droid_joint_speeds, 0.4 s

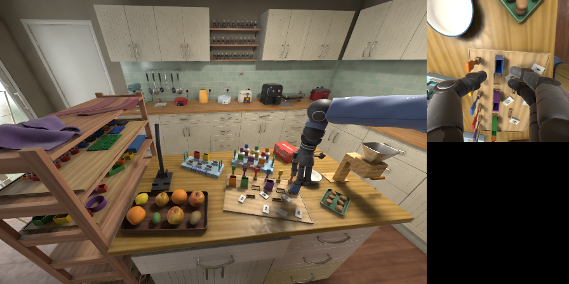R joints 131 63 -135 114 -76 12 -29, 648 -488 117, 0 -1 -100, -97 25 0, 45, tips 0 -34 176, 15 33 178, -15 33 178. Torso joints 700. Base. Head -5 30. Camera 145 -17 641, 87 -8 -50, -9 -100 -1

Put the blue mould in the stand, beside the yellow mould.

[-0.02, 0.05, -0.02, 0.01, 0.01, -0.05, -0.03, 0.70, 0.000, 0.000, 0.000, 0.000, 0.000, 0.000, 0.000, 0.000, 0.000, 0.001, 0.000, 0.000, 0.000, 0.00, 0.00]
